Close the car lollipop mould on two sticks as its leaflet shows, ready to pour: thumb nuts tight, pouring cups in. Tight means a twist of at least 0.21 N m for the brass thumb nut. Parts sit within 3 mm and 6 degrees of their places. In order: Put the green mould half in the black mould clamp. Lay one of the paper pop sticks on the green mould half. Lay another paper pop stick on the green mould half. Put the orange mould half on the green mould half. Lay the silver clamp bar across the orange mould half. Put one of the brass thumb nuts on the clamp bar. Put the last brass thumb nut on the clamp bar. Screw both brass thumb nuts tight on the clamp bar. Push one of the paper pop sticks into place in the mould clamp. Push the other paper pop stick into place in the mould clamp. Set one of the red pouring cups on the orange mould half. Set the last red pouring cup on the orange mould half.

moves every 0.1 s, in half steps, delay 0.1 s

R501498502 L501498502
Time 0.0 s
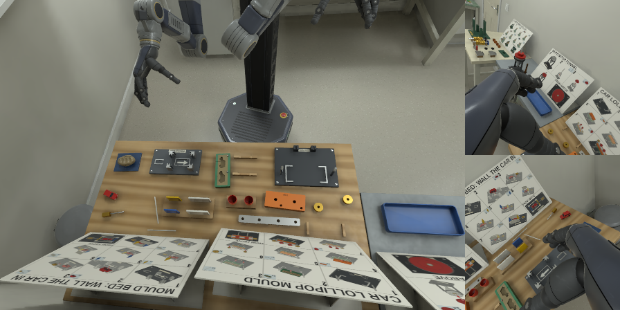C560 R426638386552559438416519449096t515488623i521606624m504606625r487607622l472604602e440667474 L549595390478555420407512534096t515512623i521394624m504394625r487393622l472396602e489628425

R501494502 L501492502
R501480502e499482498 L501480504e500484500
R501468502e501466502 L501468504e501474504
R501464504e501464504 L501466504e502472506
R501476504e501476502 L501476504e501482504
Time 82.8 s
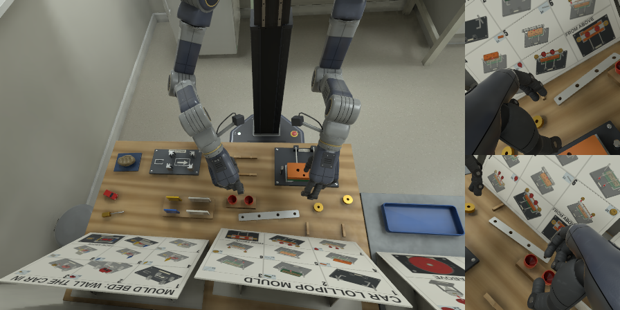C560 R485675323524597507522502403020t517523606i517572608m506544574r490540566l479539560e434657409 L536676323480598499516504599065t515493624i524414625m506413625r490460566l478461559e563667415

R583528424493524530500 L605488556501508523500
R573540434494520525500 L605488556501508523500
R548558459495514516500 L603488557501508521500
R518570484 L603488557501508521500
R501564497 L601486557501508521500
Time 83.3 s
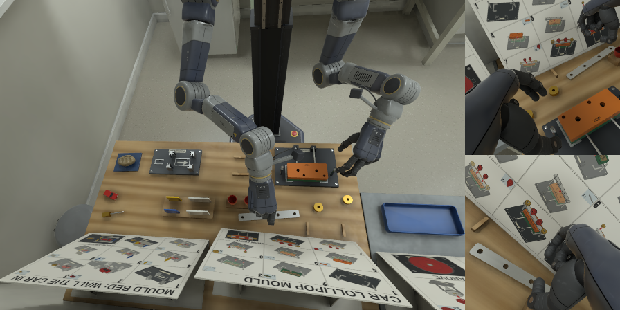C560 R504688304500600501503501400020t517523606i517572608m506544574r490540566l479539560e450648388 L566672340459591502523509597065t515493624i524414625m506413625r490460566l478461559e567668422

R496546501498500501500e502506506 L596486555501508521500
R499522503 L575490543499508517500
R499506503 L554494529500506513500
R499500503 L544496524501504510500
L539494523501504508500e536496494
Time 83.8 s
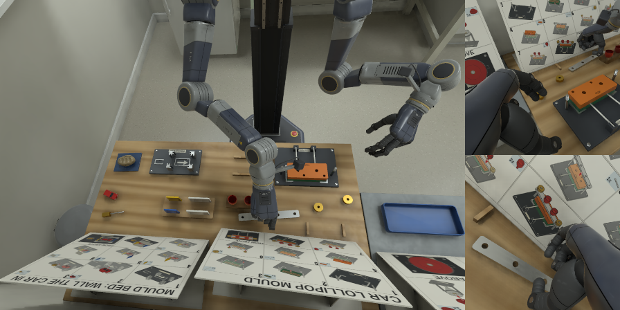C560 R504696304500600500503500400020t517523606i517572608m506544574r490540566l479539560e450649389 L587669351445584504527514595065t515493624i524414625m506413625r490460566l478461559e572667413

L534494520500502506500e547500516
L529496518502502506500e542500520
L516498511e525498511
hold
hold
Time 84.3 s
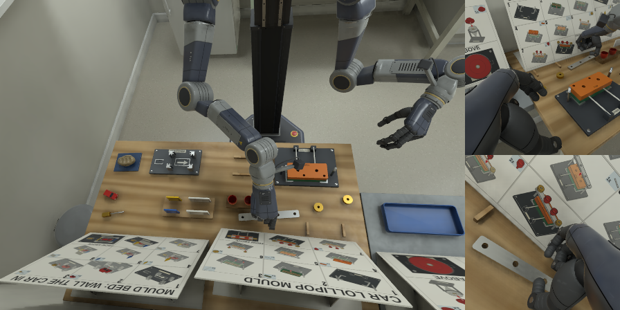C560 R504696304500600500503500400020t517523606i517572608m506544574r490540566l479539560e450649389 L594668355441581506529514595065t515493624i524414625m506413625r490460566l478461559e580667417

hold
hold
hold
R497498503 L497498503
L495498504
hold
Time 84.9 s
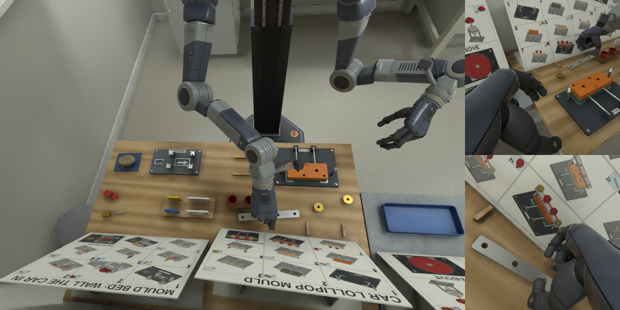C560 R504696304500600500503500400020t517523606i517572608m506544574r490540566l479539560e450649389 L593668355441581506529514595065t515493624i524414625m506413625r490460566l478461559e580667417

hold
hold
R496514501
R496532501
R497542503
R499542503
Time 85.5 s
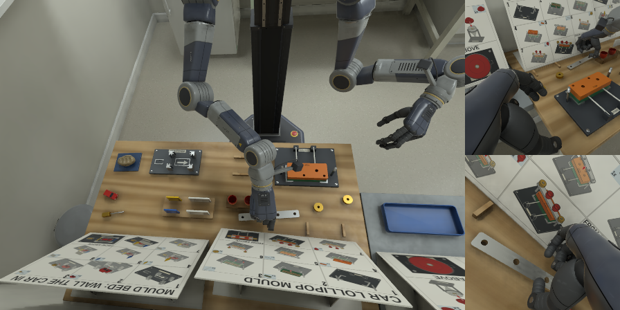C560 R503700304500600500503500400020t517523606i517572608m506544574r490540566l479539560e450649390 L593668355441581506529514595065t515493624i524414625m506413625r490460566l478461559e580667417

R498532501
R498520501
R499508503
hold
hold
